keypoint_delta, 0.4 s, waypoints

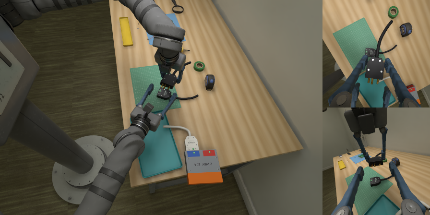R 27 576 405, 42 14 90, 91 0 -42, 83. L 65 573 490, 12 96 27, 91 0 -42, 54. Camera 1561, 4 86 51, 100 -4 0

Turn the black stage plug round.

R520509547503498500502499498 L500500500491500504508500496
